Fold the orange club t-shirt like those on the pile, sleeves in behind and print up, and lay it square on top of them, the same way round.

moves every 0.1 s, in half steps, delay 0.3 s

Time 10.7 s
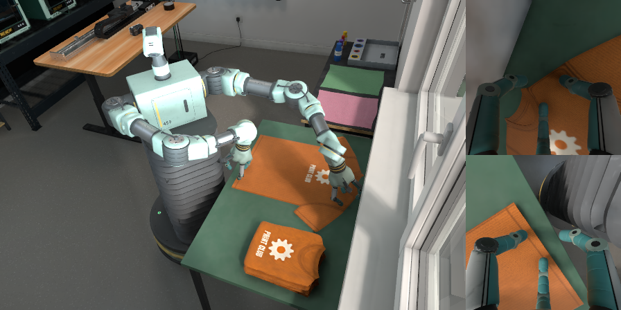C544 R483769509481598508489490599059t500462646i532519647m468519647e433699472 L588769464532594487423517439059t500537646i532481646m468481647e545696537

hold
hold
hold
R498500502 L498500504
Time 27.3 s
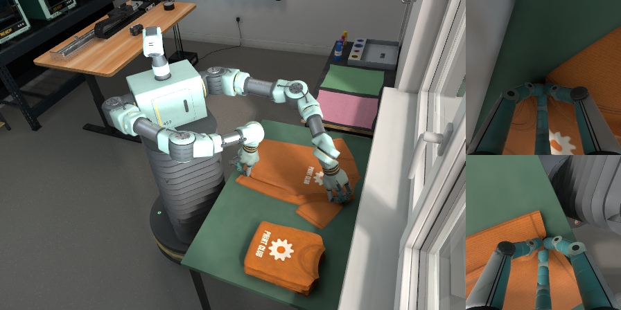C544 R490771509481598508489490599003t500490644i508503644m492505644e438700477 L582771464531594487423517439000t500509644i506495644m495495643e546696538

R492476503 L492476503
R494478504 L492478503
R494480504 L492480503
R494486502 L494484502
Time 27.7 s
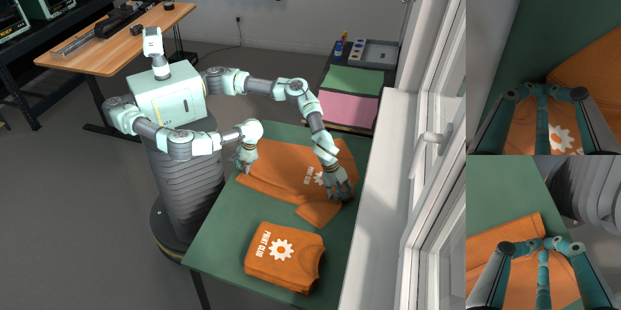C544 R489767509481598508489490599003t500490644i508503644m492505644e437698476 L581767464532594487423517439000t500509644i506495644m495495643e546694539

hold
hold
hold
hold
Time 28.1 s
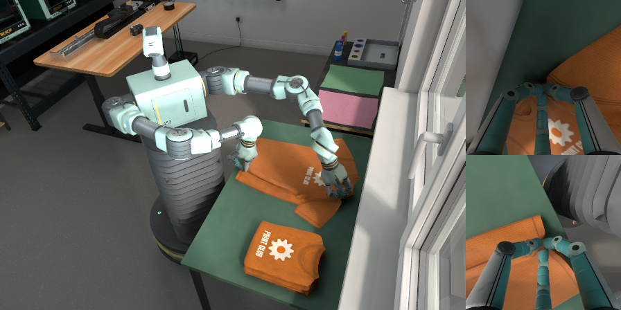C544 R488765509481598508489490599003t500490644i508503644m492505644e437696476 L581764465532594487423517439000t500509644i506495644m495495643e546692540

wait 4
R494490502 L496490504
R492484503500498500500 L495482508
R488472503 L495472512500498500500
R486464503500496500500 L493464514500496500500
R482454501500494500500 L493452516500494500500
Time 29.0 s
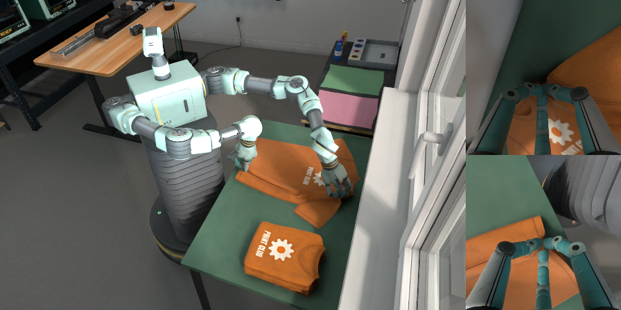C544 R488764509481598508489490599003t500490644i508503644m492505644e436695475 L581764465531594487423517439000t500509644i506495644m495495643e546692540

R480448499500494500500 L491446517500494500500
R478444496500492500500 L491440519500492500500
R478442496500492500500 L490440521500492500500
R478440494500492500500 L492440522500492500500
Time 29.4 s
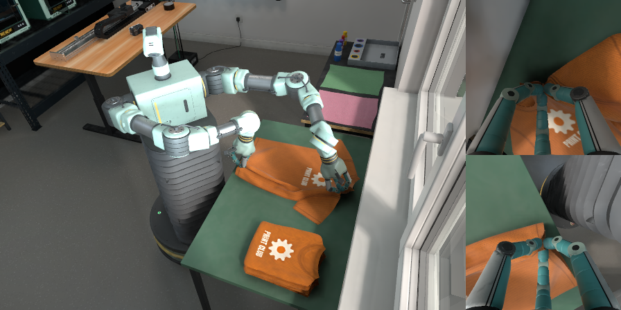C544 R486758509481598507486490598003t500490644i508503644m492505644e435691474 L580758467532594487424517437000t500509644i506495644m495495643e547688542

R481440491500492500500e486466493 L494440522500490500500
R483442489498490500500t500516491m521488484 L493440520500490500500
R483444487498490502500 L493442520498490500500
R481442487496490502500 L493442520498490500500
